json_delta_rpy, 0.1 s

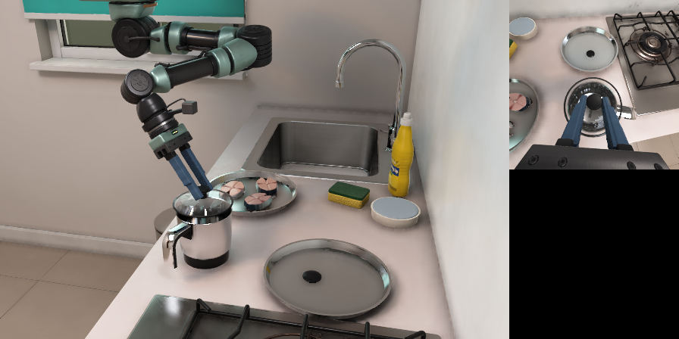R 308 -287 161, 56 -14 -82, -24 -97 0, 27. Camera 606 -1124 603, -20 89 -41, 98 22 -1

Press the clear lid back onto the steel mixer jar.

{"arm": {"position": {"x": 0.0, "y": -0.1, "z": -5.0}, "grip": 0.00}}
